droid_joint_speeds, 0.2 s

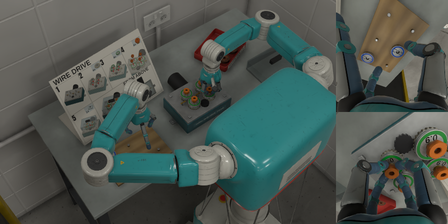R joints 81 34 -63 114 -92 99 -95, 357 -66 119, 0 0 -100, 99 16 0, 20, tips 0 -17 122, 17 0 122, 0 16 122, -17 0 122. L joints 73 74 -58 125 -83 93 -42, 377 273 149, 1 0 -100, -33 -94 0, 60, tips 0 36 123, 90 0 114, 0 -37 123, -96 0 109. Torso joints 407. Base. Camera -376 769 1453, 46 -38 -80, -66 -75 -1

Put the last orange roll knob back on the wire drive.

[-0.01, -0.02, 0.01, 0.00, -0.02, 0.03, 2.15, 0.95, 0.000, 0.000, 0.000, 0.000, 0.000, 0.000, 0.000, 0.000, 0.000, 0.000, 0.000, 0.000, 0.00, 0.00, 0.00, 0.00, 0.00, 0.00, 0.00, 0.53, 0.000, 0.000, 0.000, 0.000, 0.000, 0.000, 0.000, 0.000, 0.000, 0.000, 0.000, 0.000, 0.000, 0.000, 0.000, 0.00]
